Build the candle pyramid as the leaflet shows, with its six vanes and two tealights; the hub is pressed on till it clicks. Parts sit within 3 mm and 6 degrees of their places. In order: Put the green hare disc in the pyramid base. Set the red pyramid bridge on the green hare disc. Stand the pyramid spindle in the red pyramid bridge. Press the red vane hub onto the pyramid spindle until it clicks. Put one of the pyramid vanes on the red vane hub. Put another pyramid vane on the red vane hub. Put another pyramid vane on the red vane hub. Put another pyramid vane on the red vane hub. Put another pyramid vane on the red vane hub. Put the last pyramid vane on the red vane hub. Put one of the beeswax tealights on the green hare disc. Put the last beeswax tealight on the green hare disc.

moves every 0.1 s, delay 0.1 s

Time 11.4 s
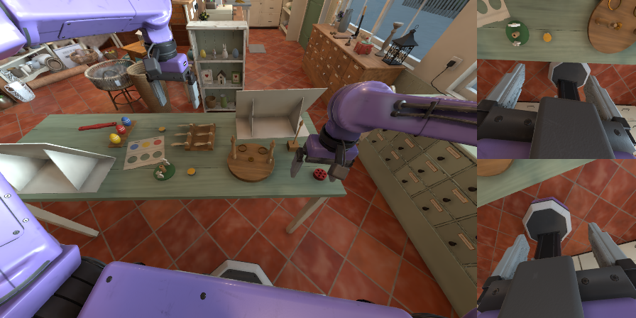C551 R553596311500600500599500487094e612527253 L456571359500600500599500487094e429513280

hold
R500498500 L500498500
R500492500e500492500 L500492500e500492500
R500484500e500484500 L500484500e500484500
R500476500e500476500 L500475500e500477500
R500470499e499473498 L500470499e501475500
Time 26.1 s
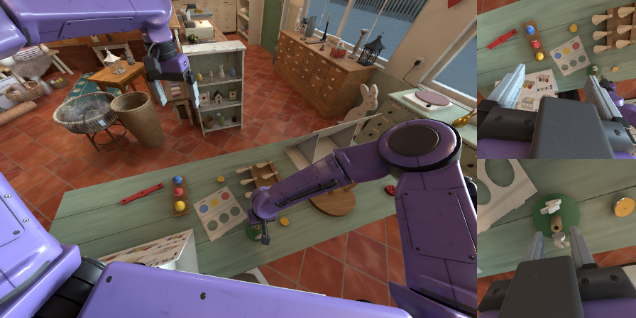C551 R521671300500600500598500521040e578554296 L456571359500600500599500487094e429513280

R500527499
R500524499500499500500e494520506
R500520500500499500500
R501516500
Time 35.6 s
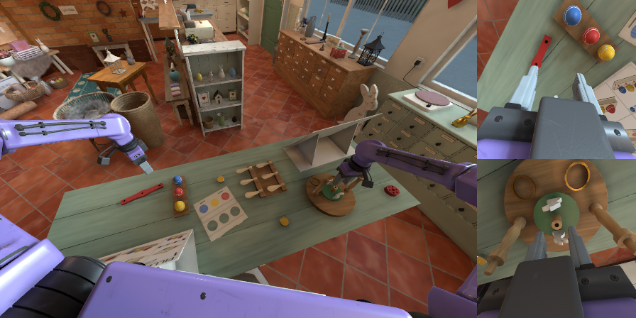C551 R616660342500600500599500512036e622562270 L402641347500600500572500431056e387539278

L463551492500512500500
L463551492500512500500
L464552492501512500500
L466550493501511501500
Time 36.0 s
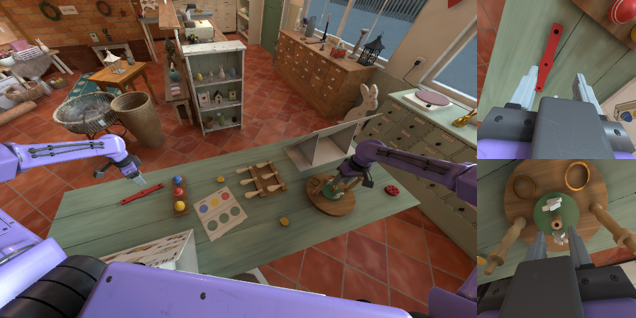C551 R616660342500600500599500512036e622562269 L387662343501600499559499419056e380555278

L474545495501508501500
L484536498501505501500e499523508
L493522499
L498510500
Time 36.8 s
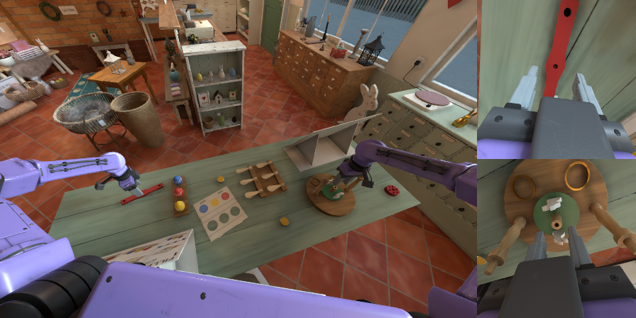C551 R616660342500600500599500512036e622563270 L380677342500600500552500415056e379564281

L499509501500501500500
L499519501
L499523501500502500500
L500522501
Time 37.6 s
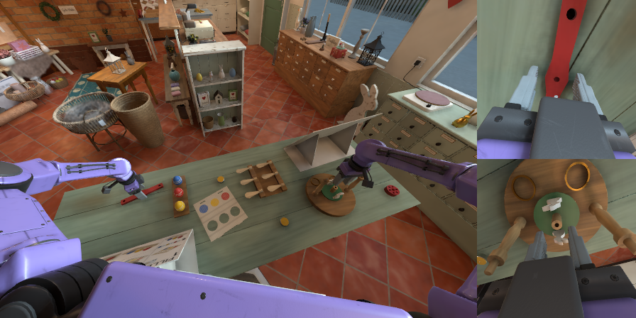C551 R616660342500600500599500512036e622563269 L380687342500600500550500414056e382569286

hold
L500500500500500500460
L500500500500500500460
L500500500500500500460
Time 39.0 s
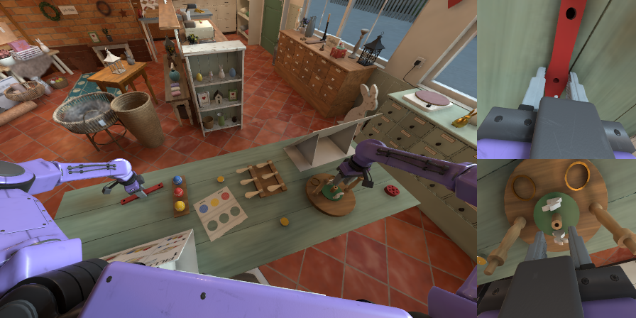C551 R616660342500600500599500512036e622563269 L380687342500600500550500414034e382569286

L521452483e486474468
L529451478
L534452476
L536454474e509453484
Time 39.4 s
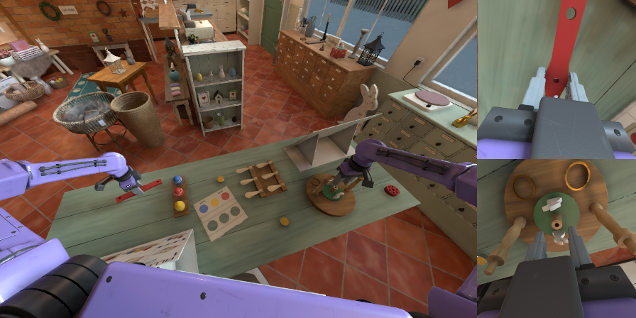C551 R616660342500600500599500512036e622563270 L386670338500600501551501414034e377559276

L536456473e522441493
L536457472e534435498
L536457471e543435497
L537459471e547439493
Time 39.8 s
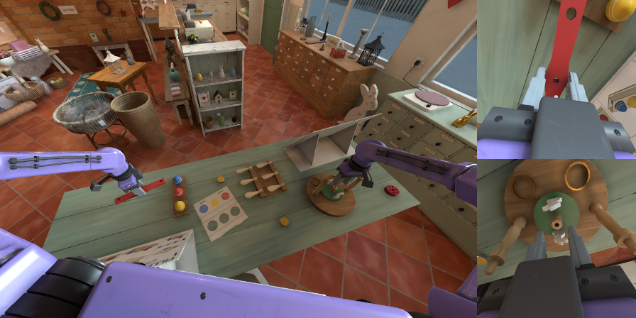C551 R616660342500600500599500512036e622563270 L399654329499600501550501414034e384540271

L537462472e549447490
L534471475e543459490
L528480479e535471492
L517490487e521484495
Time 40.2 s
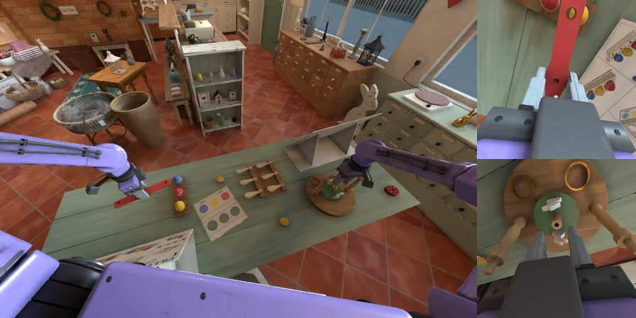C551 R616660342500600500599500512036e622563270 L412641319499600501550501414034e400520268

L507496494e510493498
hold
hold
hold
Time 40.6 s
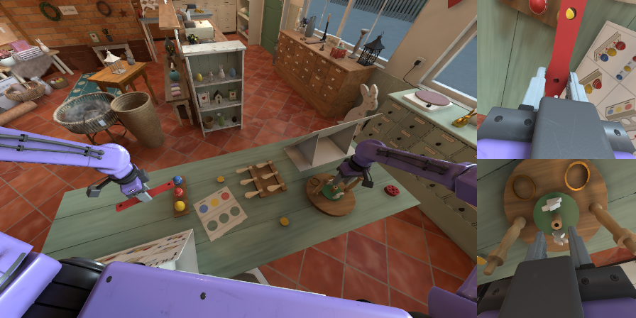C551 R616660342500600500599500512036e622563270 L416638316500600500551500414034e406515267

B499500499
B494500492
B485500479
R501499498 L501499498 B473501463
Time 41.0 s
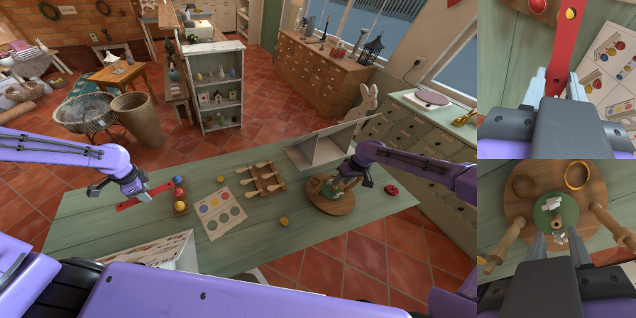C552 R616660341500600500599500512036e622562266 L416638315500600500550500414034e406515266

B463502449
R502498494 L502497496 B454503438
B448503432
R500499498 B444504428
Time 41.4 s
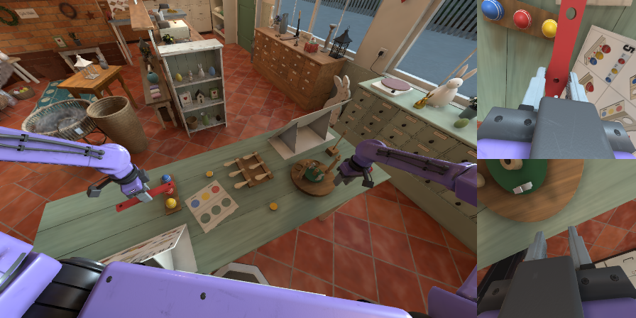C551 R616660341500600500599500512036e622563263 L416638316500600500550500414034e407515266

B443504426
L499501500 B445504427
B449503434
R500500500 B456503442
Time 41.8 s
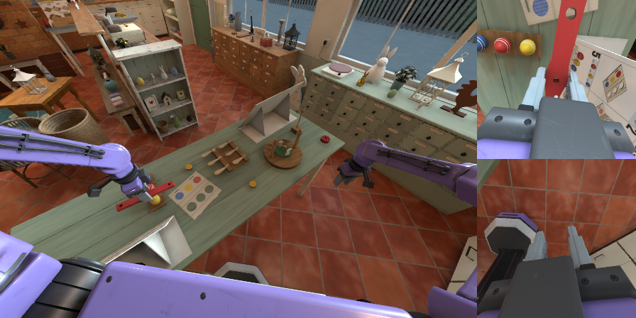C551 R617660342500600500599500512036e622563270 L417638316500600500550500414034e406516268

B464502454
R499501502 L498501502 B475501467
R498501504 B486501483
R498501504 B497500493
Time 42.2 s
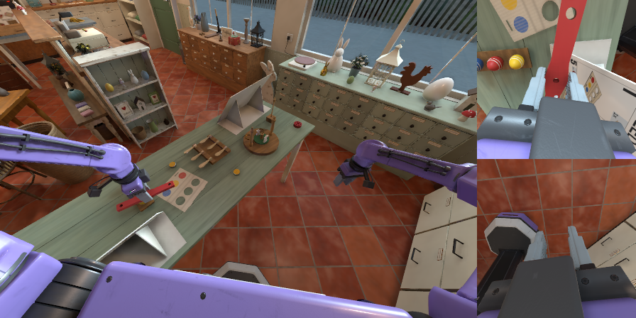C551 R617660342500600500599500512036e622563270 L417638316499600501550501414034e406516269

R498501504 L499501502 B506500494
L499501502 B515500488
B522500480
B529500473
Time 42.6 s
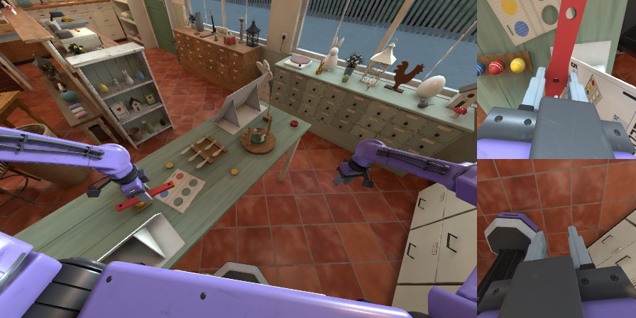C551 R616660342500600500599500512036e622563270 L417638316500600501550500414034e407515268

R502502501 L502500502 B536499467
B543499461
B549498457
R501501501 B554498454
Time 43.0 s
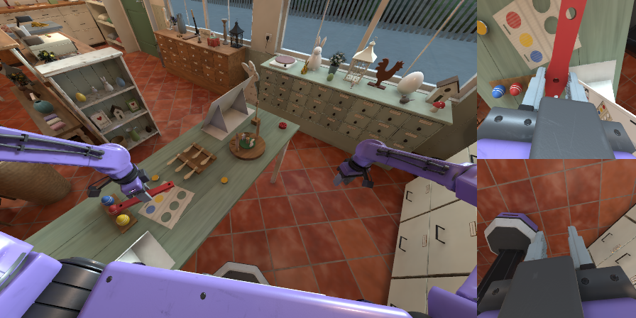C551 R617660342500600500599500512036e623563271 L417638316500600500550500414034e408516272

B559497450
B564497447
B568496443
B570496441
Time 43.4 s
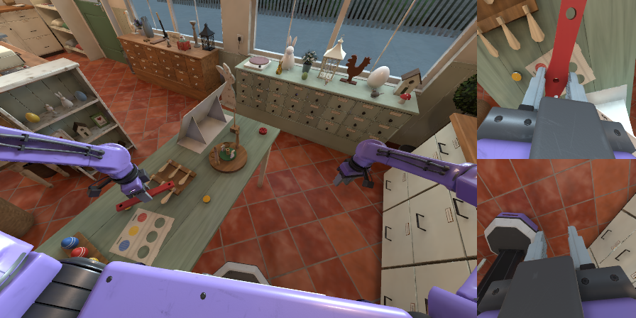C551 R617660342500600500599500512036e622563270 L417638316500600500550500414034e407516268

B572496439
B574496439
R501500499 B576495437
B576495437
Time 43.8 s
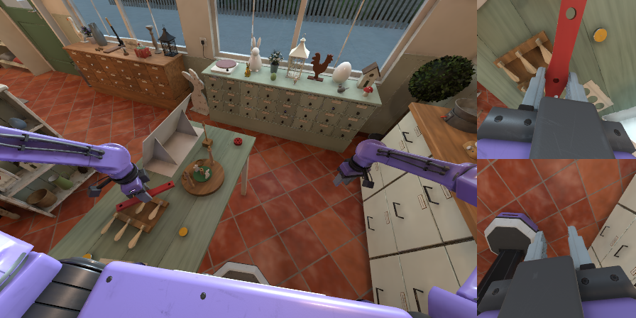C551 R617660342500600500599500512036e622562269 L417638316500600500550500414034e406516267

B575495439
B573496442
L501499499 B570496443
B567496445
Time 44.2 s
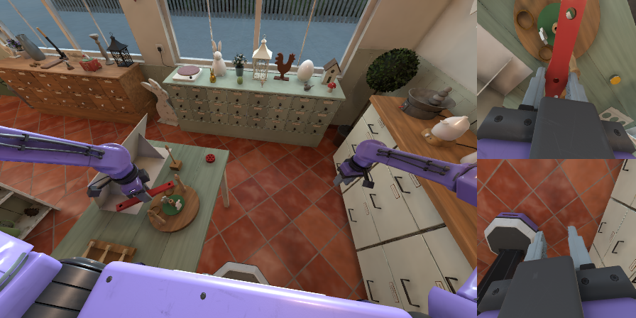C552 R617660341500600500599500512036e622562269 L417638316500600500550500414034e406515267

B563496447
B559497453
B554497457
B549498461
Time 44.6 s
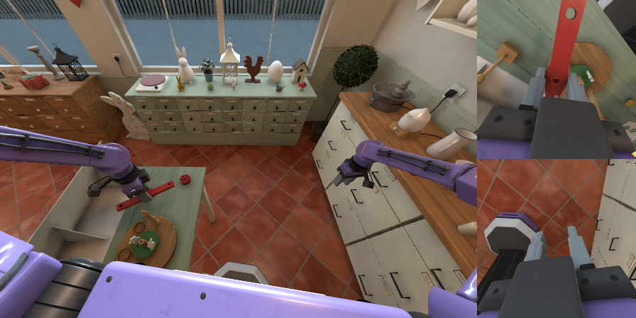C551 R617660341500600500599500512036e622562269 L417638316500600500550500414034e406515267

B543498466
R499499499 B536498472
L499499498 B529499476
B521499484
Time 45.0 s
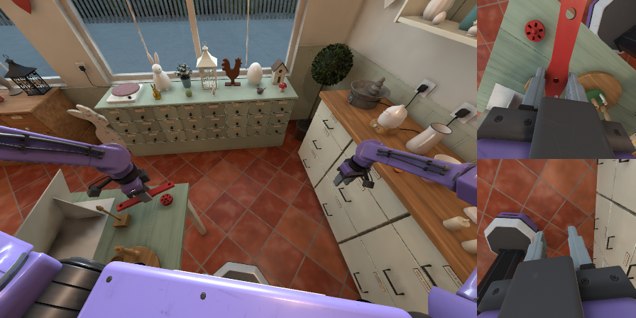C552 R617660341500600500599500512036e622562269 L417638316500600500550500414034e406515267

R498498499 L498499497 B514499490
R498498499 B506499494
B501499500
B499499507
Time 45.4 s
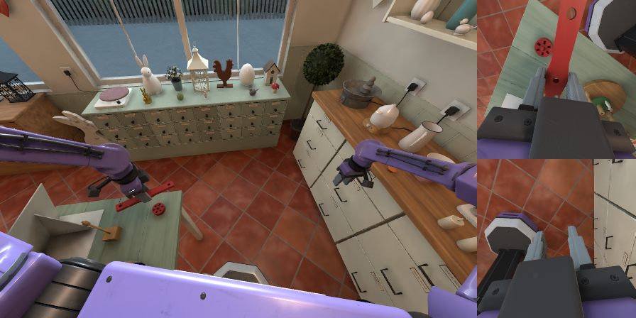C552 R616660341500600500599500512036e621562269 L416638315500600500550500414034e406515266

B500499514
B500499523
B500499531
R499500501 B500499539
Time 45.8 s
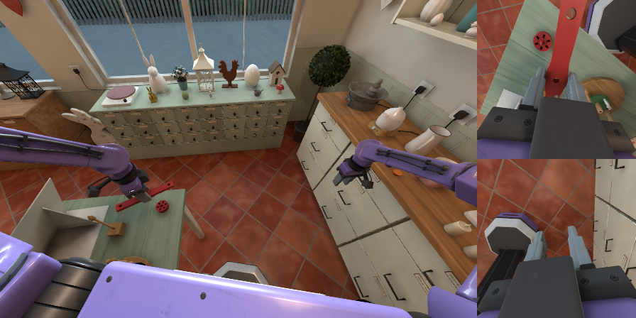C551 R616660342500600500599500512036e621562271 L416638316500600500550500414034e405515266

L499500499 B500499546
R499499500 B500499553
L499500499500499500500 B500499559
R499500501 B500499564
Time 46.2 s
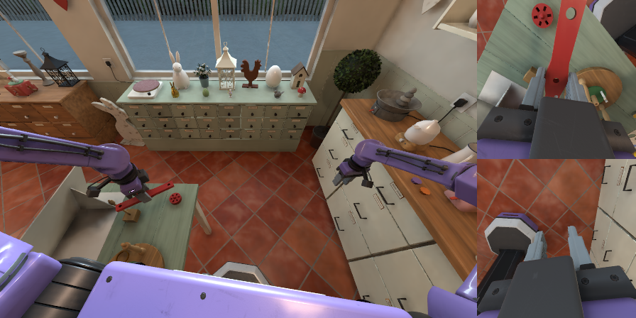C551 R616660342500600500599500512036e620563273 L416638316500600500550500414034e405515265

B501499569
B501499573
L499500499 B501499578
B500499582
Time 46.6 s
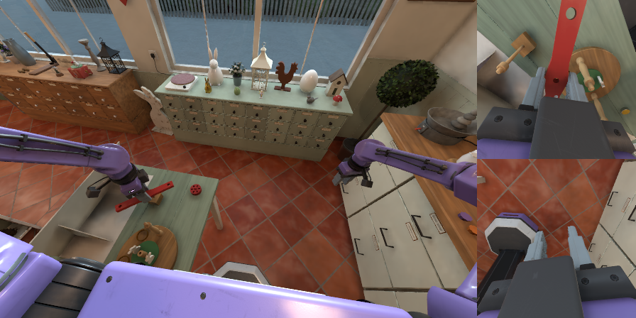C551 R616660342500600500599500512036e621563270 L416638316500600500551500414034e406515267

R499499500 B500499584
B501499585
B501499586
B501499588
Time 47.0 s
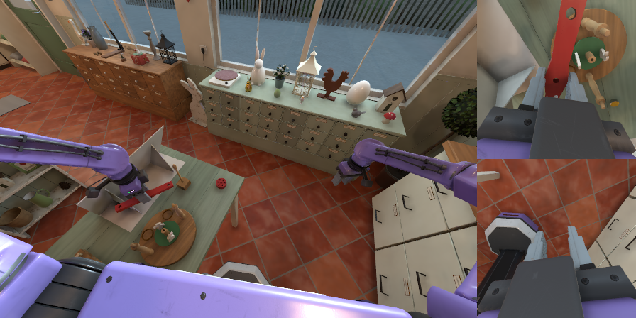C551 R616660343500600500599500512036e620563274 L416638315500600500551500414034e405515264

B501499588
B501499586
B501499585
B501499582
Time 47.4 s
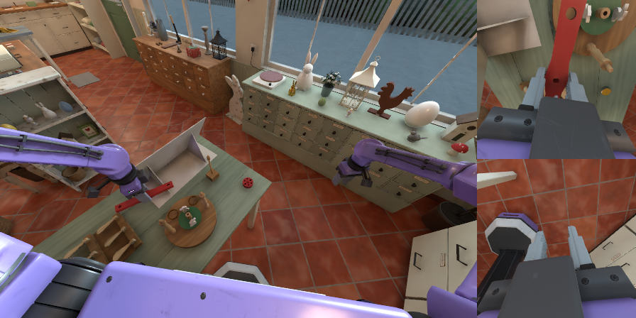C551 R616660342500600500599500512036e621562270 L416638315500600500551500414034e406515267

B501499580
B501498576
B501498572
R501500499 B501498567
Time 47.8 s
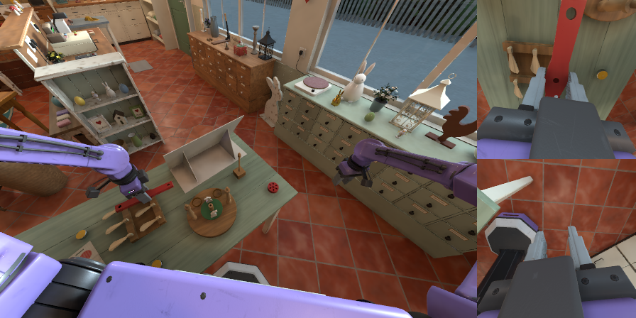C551 R616660342500600500599500512036e621562270 L416638315500600500551500414034e406515267

L501499500 B501498561
R501500499 B501498555
B502498549
B502498543
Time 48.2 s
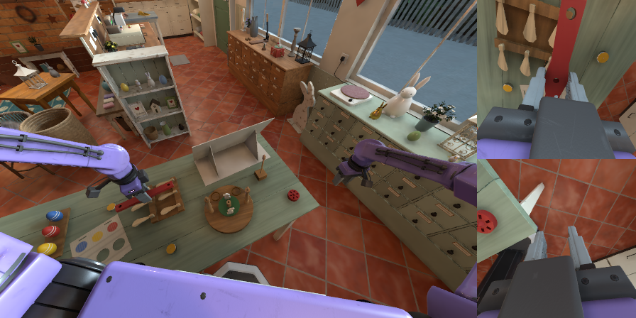C551 R616660342500600500599500512036e622563270 L416638315500600500551500414034e406515267

R501500499 B501498536
B501498529
B502498520
L501500500 B502498512
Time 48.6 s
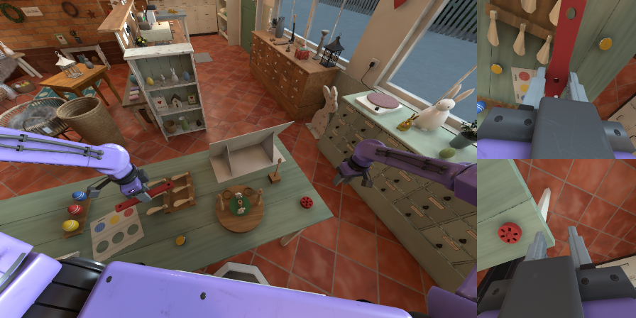C551 R616660342500600500599500512036e622562271 L416638316500600500551500414034e406515266

R502501500 L502500501500501500500 B501498506
hold
hold
R500499499
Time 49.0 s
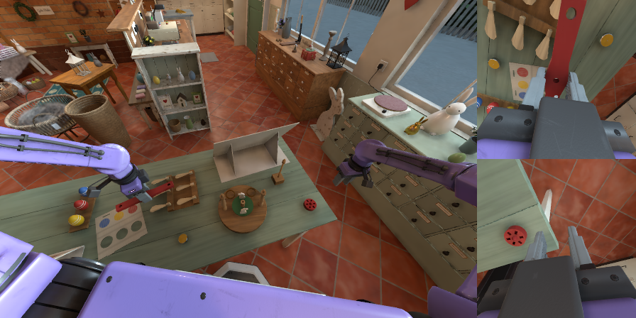C551 R616660342500600500599500512036e622562270 L416638316500600500551500414034e406515267

hold
hold
hold
L513498500500502500500 B500500500
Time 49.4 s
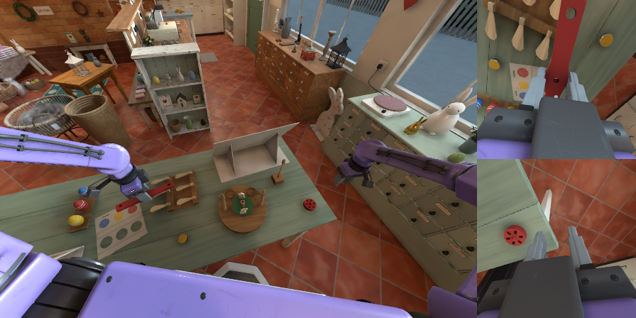C551 R616660342500600500599500512036e622562270 L416638316500600500550500414034e406515267

L526495499500504500500
L542492498500506500500
L552491499500507500500
L559491499500508500500
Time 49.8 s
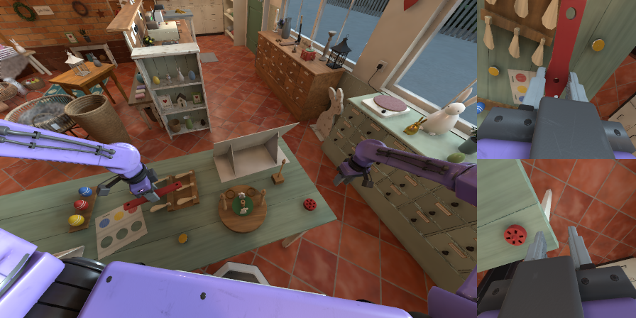C551 R616660342500600500599500512036e622562270 L429636316499600500545501411034e413513269

L561491499500508499500
L561491498500508499500
L561491498500508499500
L561491498500509499500
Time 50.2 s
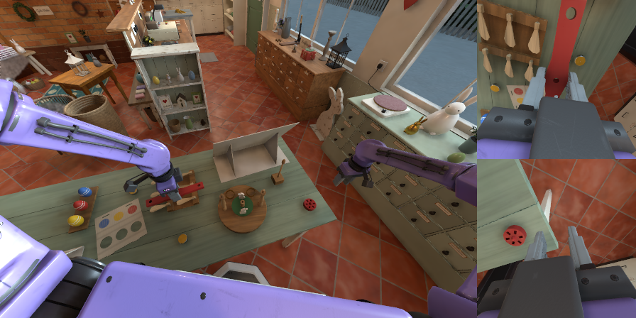C551 R616660342500600500599500512036e622562270 L448633315499600500537501407034e421511272

L562492499499509498500e524501513
L562493499499509498500e525503514
L562494499500508499500e528504514
L562495499500508499500e532505514
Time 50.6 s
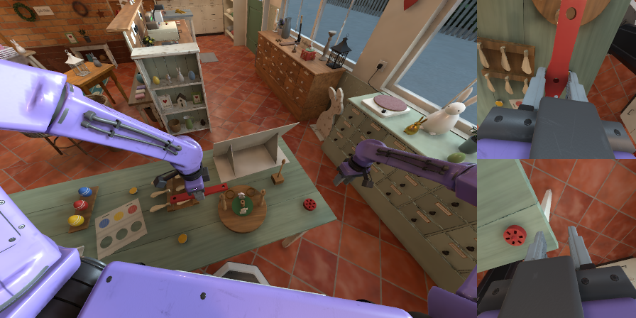C551 R616660342500600500599500512036e622562270 L470631315499600500526500403034e432510276

L562496499500508499500e533506514
L561499499500509499500
L558504499500508499500
L544512500500506499500
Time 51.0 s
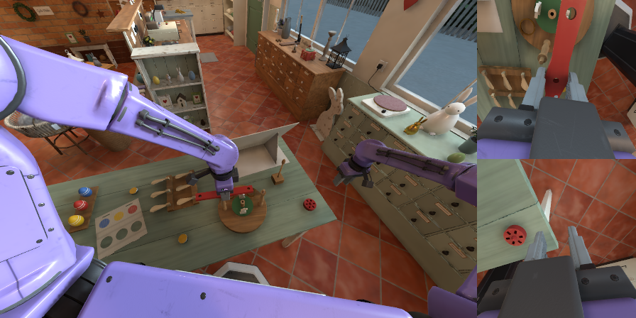C551 R616660342500600500599500512036e622562270 L495630314499600500515500401034e448514283

L529517500500504499500
L514514500
hold
hold
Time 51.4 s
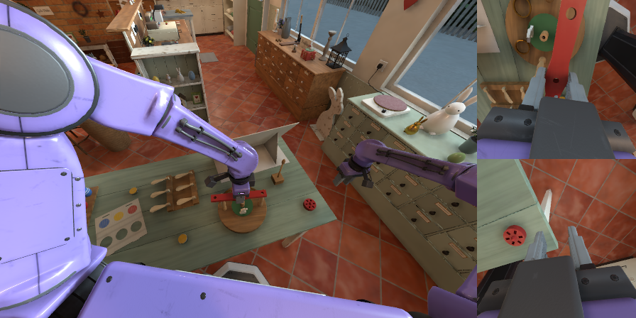C551 R616660342500600500599500512036e621562270 L502635314499600500511500401034e454517286

hold
hold
L504505511
L507509520
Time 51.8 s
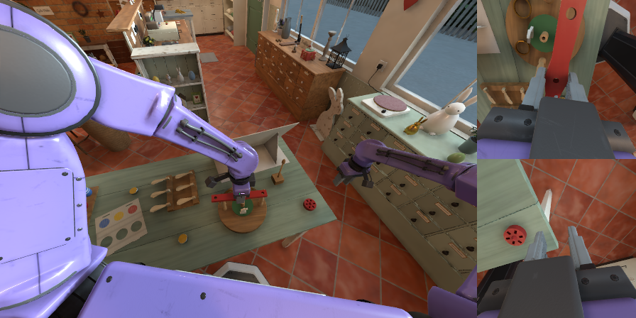C551 R616660342500600500599500512036e622562270 L502635314499600500511500401034e455517286

L508513524
L507512520
L506511514
L504510510
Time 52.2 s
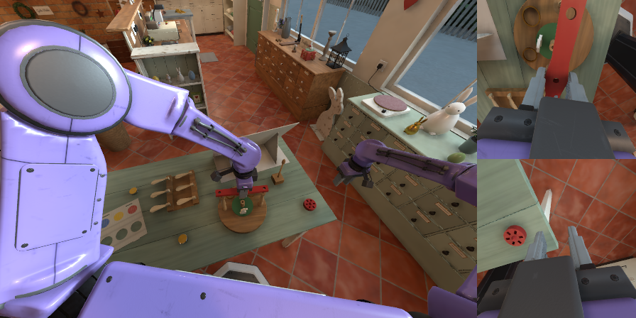C551 R616660342500600500599500512036e622562269 L505639321499600499511499401034e457522291

L502510506
L501510504
L501509502
L500508500
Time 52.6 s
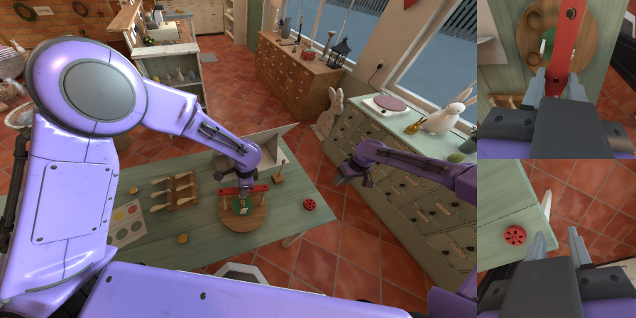C551 R616660342500600500599500512036e622562270 L506643324499600500511500401034e460525294

L500507499
L500506499
L500506500
L500506500
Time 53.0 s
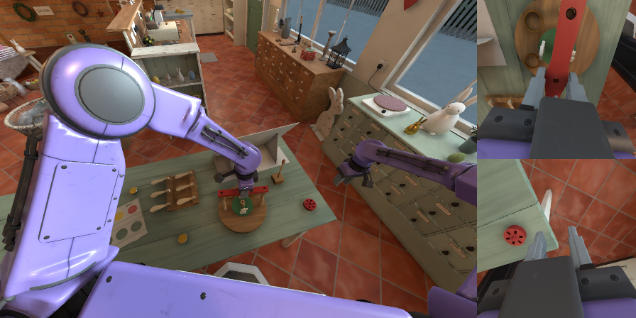C551 R616660342500600500599500512036e622562270 L506646324499600500511500401034e461526295

L500505501
hold
hold
L500504501
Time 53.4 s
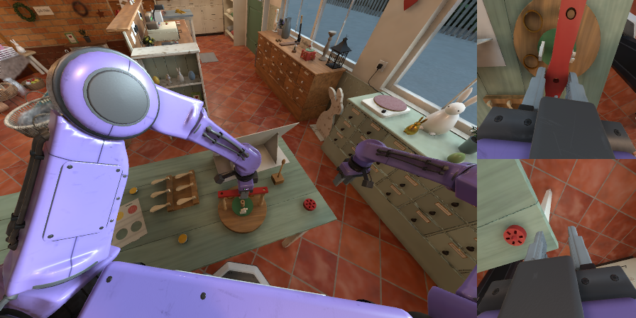C551 R616660342500600500599500512036e622562270 L506647324499600500511500401034e462527295

L500507501
L500510501
L500508501
L500505501
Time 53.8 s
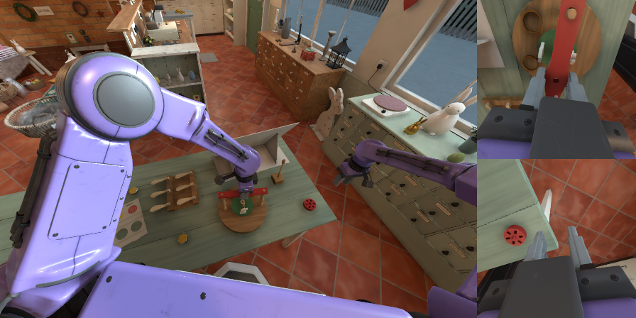C551 R616660342500600500599500512036e622562270 L506650324499600500511500401034e463529296

hold
hold
L500501501500500500516
hold
hold
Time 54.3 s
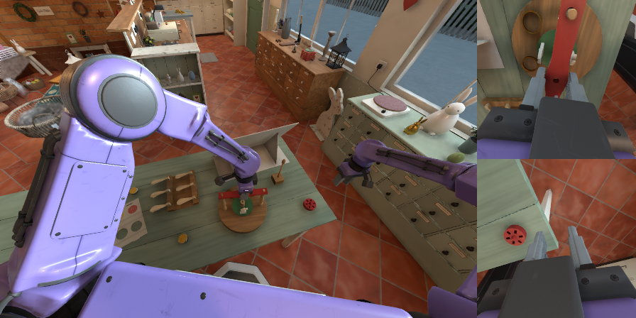C551 R616660342500600500599500512036e622562270 L506650324500600500511500401040e463529297

hold
L500498499
L500490499
L500480499
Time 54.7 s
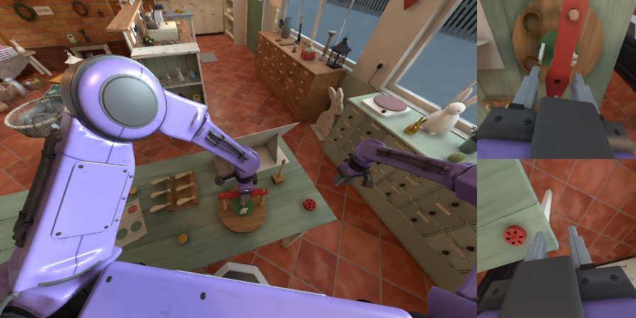C551 R616660342500600500599500512036e622562270 L506651324500600500511500401050e463529296

L500471500
L500470500
L499479500
L499490499
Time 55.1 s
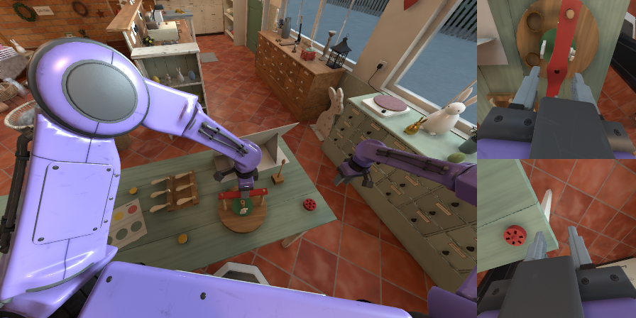C551 R616660342500600500599500512036e622562270 L506641324500600500511500401050e459523292

hold
hold
hold
R486492504 L488499507
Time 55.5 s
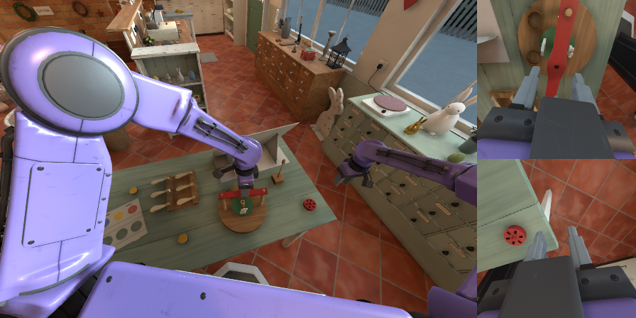C551 R616660342500600500599500512036e622562270 L506639324500600500511500401050e458523292

R471485510 L475497515
R455477515 L460495523
R446474518e481485518 L452495527
R443472519500501500500e478485519 L448495529
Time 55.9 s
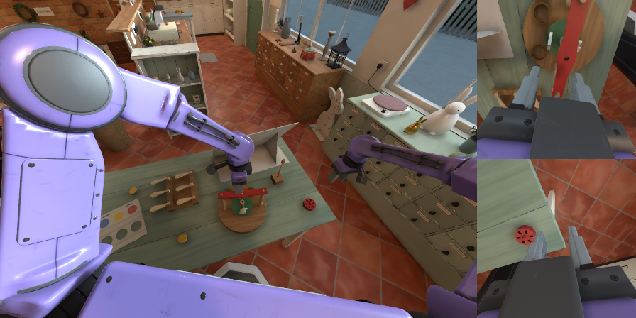C551 R605655346500600500599500512036e616558274 L497638330500600500511500401050e449523294

R442473519e476487520 L449495529
R444473519 L450495529
R444474519 L450496529
R443475519 L448498530
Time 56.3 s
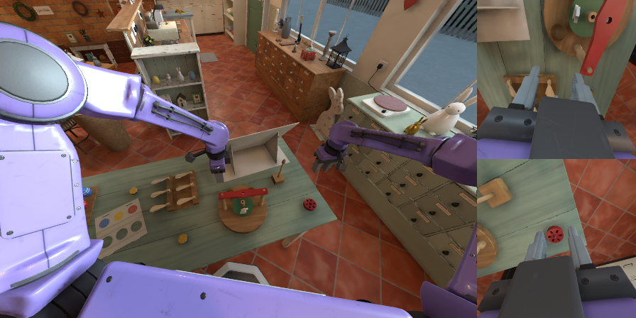C551 R588646352500600500599500511036e610554280 L481636339500600500511500401050e439523295

R441476519 L448499530
R441478520e464495521 L449501529e467512503
R444482519e464500520 L452503527
R456495515 L460508522
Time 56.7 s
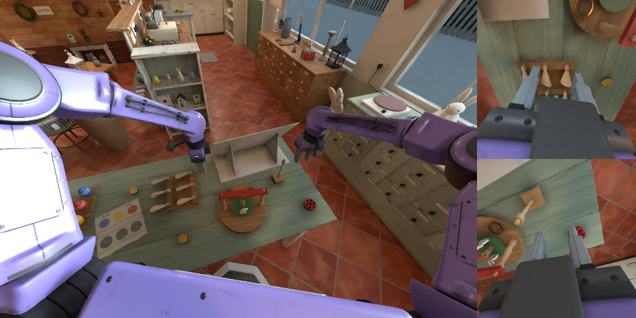C551 R564636360500600500599500511036e594550289 L460636351500600500511500401050e424528297

R470506510500501501500 L470510517
R485509505 L483509510
R495505502 L494504505501500500500
hold
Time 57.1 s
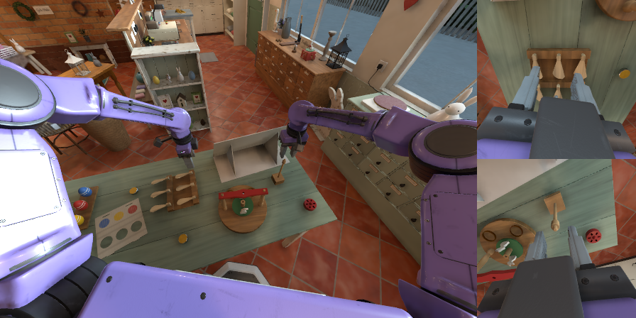C551 R554637363500600499599500510036e588552292 L450639356500600499511499401050e420531298

hold
L500499499
hold
hold
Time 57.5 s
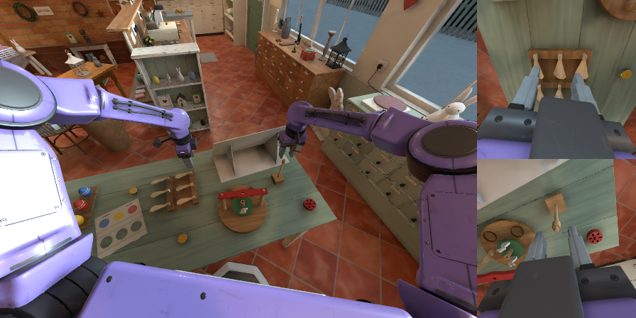C551 R553637363500600500599500510036e588552293 L449639357500600500511500401050e420531299

R500511499
R500521498
R500527497
R500523499
